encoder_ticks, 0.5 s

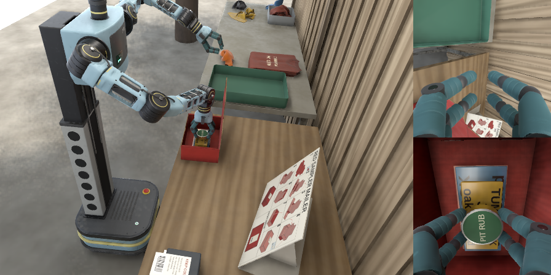R joints 56 8 -82 67 58 -80 60, 473 0 842, 0 0 -100, 100 -1 0, 41, tips 19 -28 131, 19 29 131, -19 29 131, -19 -28 131. L joints 32 101 -41 130 52 -35 -124, 513 351 1127, 80 -9 -60, 60 0 80, 14, tips 19 16 131, 19 -15 131, -19 -15 131, -19 15 131. Torso joints 793. Base. Camera 528 -1197 1770, -2 78 -62, 100 7 6
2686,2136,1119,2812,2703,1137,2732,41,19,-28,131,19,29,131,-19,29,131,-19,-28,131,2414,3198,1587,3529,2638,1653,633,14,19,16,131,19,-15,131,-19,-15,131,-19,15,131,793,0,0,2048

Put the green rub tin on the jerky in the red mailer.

2682,2136,1118,2807,2700,1144,2730,59,19,-38,131,19,38,131,-19,38,131,-19,-38,131,2414,3198,1587,3529,2638,1653,633,15,19,16,131,19,-15,131,-19,-15,131,-19,16,131,793,0,0,2048
